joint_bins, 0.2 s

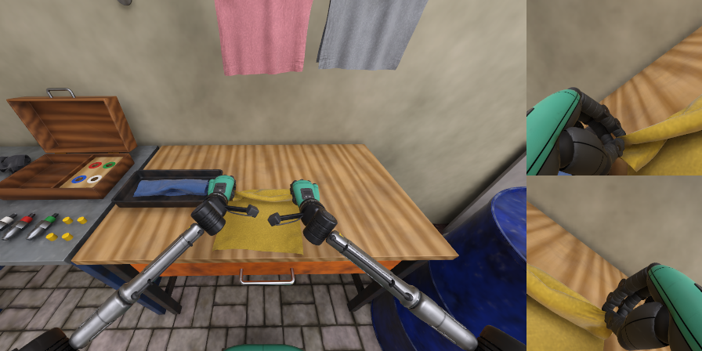R joints 22 33 -43 113 -22 -57 62, 554 -112 851, 53 0 -85, 85 1 53, 0, tips 17 50 120, 23 60 126, 4 56 124, -12 53 122, -28 55 109. L joints 21 27 -37 110 -20 -55 54, 573 112 853, 52 0 -86, -86 0 -52, 0, tips 17 -47 121, 22 -59 126, 5 -55 124, -12 -52 122, -27 -54 109. Torso joints 250. Base. Head 0 34. Camera 140 0 1311, 75 0 -66, 0 -100 0

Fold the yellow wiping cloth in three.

118 129 127 129 112 133 138 0 128 128 128 128 128 128 128 128 128 128 128 128 128 128 128 120 132 125 130 114 133 141 0 128 128 128 128 128 128 128 128 128 128 128 128 128 128 128 128 128 128 128 128 128
